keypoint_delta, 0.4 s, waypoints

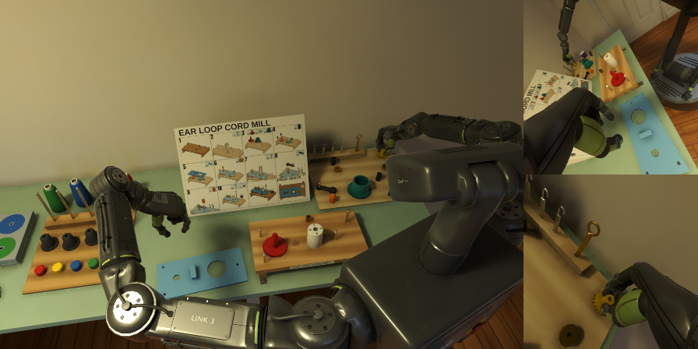R 433 978 1081, 0 100 0, -39 0 92, 8, tips 15 36 124, 24 59 125, 6 58 125, -10 40 62, -21 40 56. L -246 793 587, 0 100 -1, -95 0 -31, 15, tips 15 -26 124, 15 -68 126, 6 -44 74, -10 -40 66, -21 -39 59. Base. Camera 1770, -2 71 70, 100 3 0

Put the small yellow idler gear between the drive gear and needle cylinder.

R500450500497500508503500492t501516495i499491497m500493497r500500496l500501497 L500500500503501501494501498t500500500i500500500m500500499r500500500l500500499 B500500500
